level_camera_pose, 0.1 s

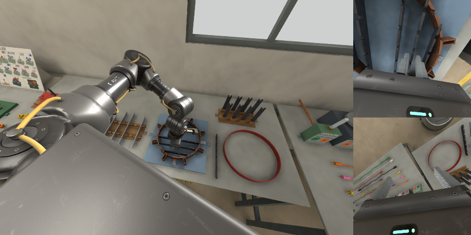R 596 233 6, 0 100 0, -87 0 50, 110. L 3 637 292, 1 100 0, -19 0 -98, 18. Base. Head 30 53. Camera 694, 0 80 60, 100 0 0
R649558252500600500413500550110 L501659323501600500481500402018 B500500500 E500500

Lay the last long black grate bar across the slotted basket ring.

R649558251 L502653323500600500485500401018
